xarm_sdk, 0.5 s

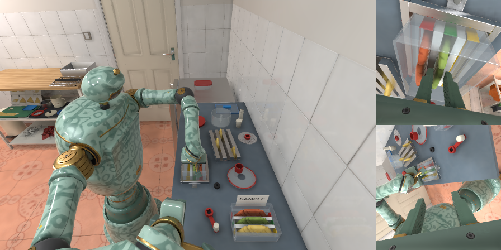R 483 -349 306, -3 71 -71, 0 -71 -71, 46. L 450 45 71, -8 49 -87, -98 -17 -1, 19. Base. Camera 574 -596 790, -18 78 -59, 98 20 -4
right.set_servo_cartesian([483.4, -348.6, 306.4, -134.9, 1.0, 1.1])
right.set_gripper_position(357)
left.set_servo_cartesian([449.8, 45.0, 71.2, -179.5, 29.7, -79.7])
left.set_gripper_position(145)
base.move(0.0, 0.0, 0.0)

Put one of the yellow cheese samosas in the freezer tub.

right.set_servo_cartesian([483.1, -348.6, 306.6, -134.9, 1.0, 1.1])
left.set_servo_cartesian([464.2, 78.2, 153.7, -179.2, 25.3, -78.7])
left.set_gripper_position(191)
base.move(0.0, -0.1, 0.0)
